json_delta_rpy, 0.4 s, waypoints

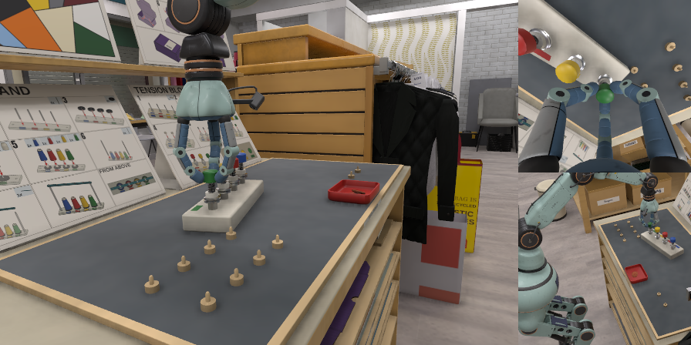R 578 49 101, 0 0 -100, -39 92 0, 21, tips 0 -19 146, 17 8 147, -16 9 147. Base. Camera 228 502 221, 48 -85 -21, -87 -49 -4

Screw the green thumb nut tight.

{"arm": {"position": {"x": -0.1, "y": 0.1, "z": 0.1}, "rotation": {"roll": 0.4, "pitch": 0.1, "yaw": -55.6}, "grip": 0.04, "thumb": {"thumb_x": 0.0, "thumb_y": 8.7, "thumb_z": -3.8}, "index": {"index_x": -13.0, "index_y": -5.2, "index_z": -6.0}, "middle": {"middle_x": 10.9, "middle_y": -6.0, "middle_z": -5.0}}, "base": {"forward": -0.2, "left": 0.1, "turn_left": 0.0}}
